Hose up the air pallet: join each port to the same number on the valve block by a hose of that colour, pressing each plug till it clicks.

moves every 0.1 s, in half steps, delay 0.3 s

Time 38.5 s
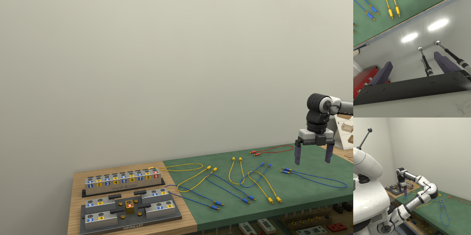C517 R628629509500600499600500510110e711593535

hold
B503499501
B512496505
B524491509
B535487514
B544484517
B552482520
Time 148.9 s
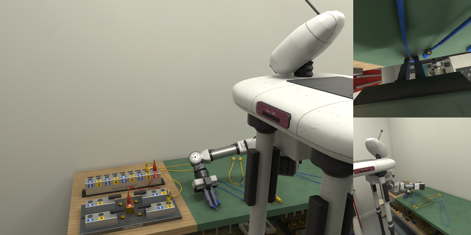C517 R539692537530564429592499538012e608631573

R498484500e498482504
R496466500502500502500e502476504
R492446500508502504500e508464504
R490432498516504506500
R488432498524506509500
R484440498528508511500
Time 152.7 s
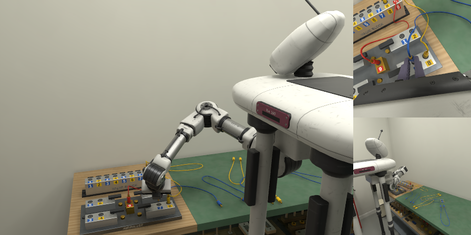C517 R480671526500576565600499501012e531590552

R502510502
R502508500e500498500
R500508500e498498498
R500508500
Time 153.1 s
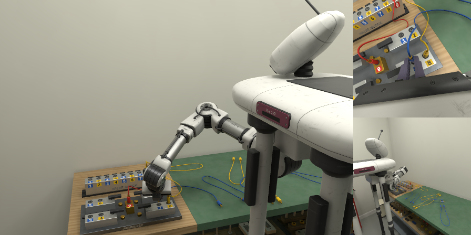C517 R480673526500576565600499501012e532591552

R500510500498500500500
R500510500
R500510500
R498510500
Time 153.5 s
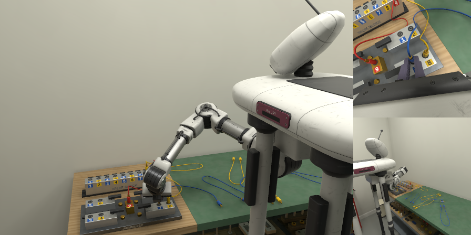C517 R480675526500577564600499501012e531592552

R500510500
R500512500500500500500
R500514500
R500516500
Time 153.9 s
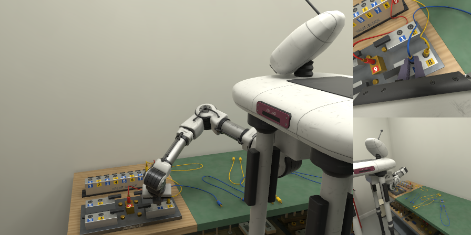C517 R480677526500577564600500501012e531593552

R500516500
R500518500
R500522500
R500524500
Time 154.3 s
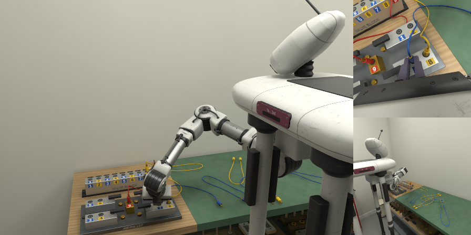C517 R480678526500576565600500501012e530594552

R500524500
R500524500
Re502508504
hold
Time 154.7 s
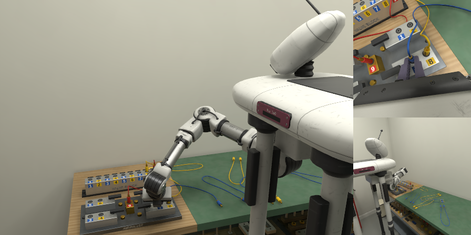C517 R480679526500575566600500501012e529595552

R502520500
R502516500
R502510500
R500506500
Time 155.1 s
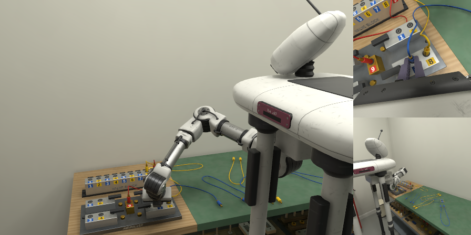C517 R480679526500575566600500501012e529595551

R500502500
R500498500
hold
hold
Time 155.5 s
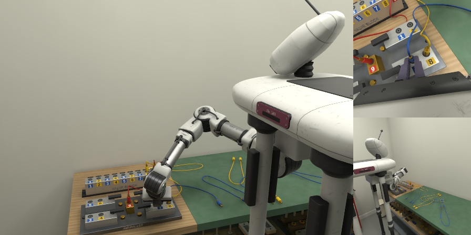C517 R480679526500576565600500501012e530595552

R502498500500500500513
hold
hold
hold
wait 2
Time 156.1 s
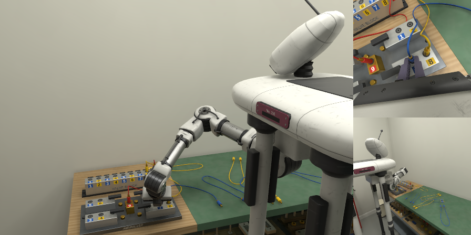C517 R480679526499577564600500501012e530595552

hold
hold
R498494494
R500484486e496486492
R499470476498500502500e498480492
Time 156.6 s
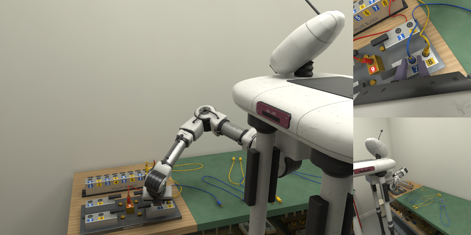C517 R480679526499577564600500501025e531595552

R501460468492500500500e502476494
R503460470488498500500e510478502
R509468480486498500500
R520480497480496499500
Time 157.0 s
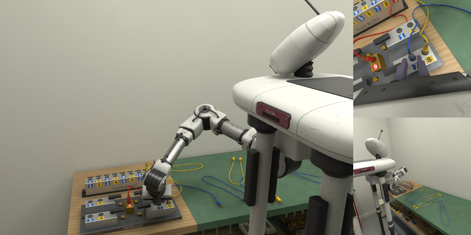C517 R480675523499577564600500501025e530593551

R537488519472494499500
R545494531468494499500
R549496535466494497500
R547500537466494497500e610512555
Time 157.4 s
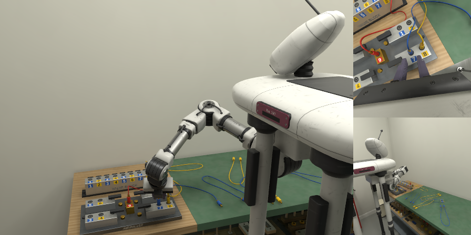C517 R483668519498585552600500504025e540589558

R547502537466494497500
R549500537466494497500
R549502539466494495500
R547504539466492495500
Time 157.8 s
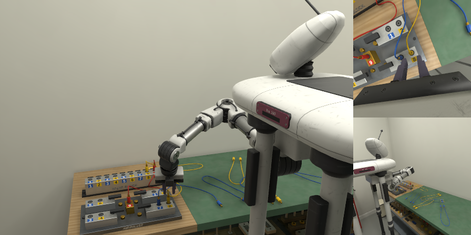C517 R494667527497596529600500508025e563592570

R547504537466492495500
R549506537466494495500e584540508
R549506537466494493500e578540504
R547508537466494493500e568542500
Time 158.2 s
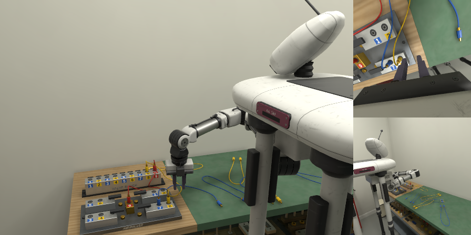C517 R503667534499600506599500513025e581598575

R547510537466494493500e554542497
R547510537466494491500
R547510535466494491500
R547512535468492493500
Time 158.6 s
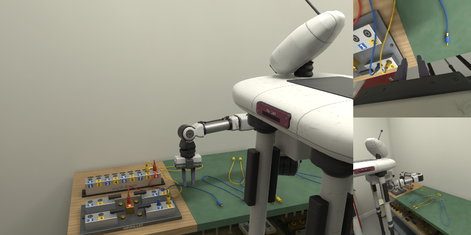C517 R513668542503598480598500518025e598608576

R547512535468492491500
R549514535466494491500e514526496
R549516533466494491500
R551520531468494489500e504514498
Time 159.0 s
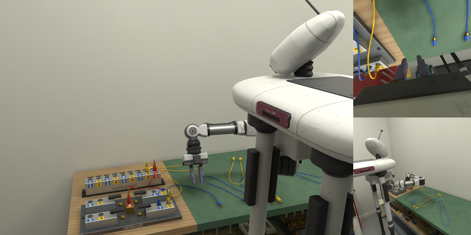C517 R523671550510589456597500523025e607617575

R553526527470492489500e500494500
R548530513476494493500e500480502
R536534495486496494500e504492500
R524532487e508504498
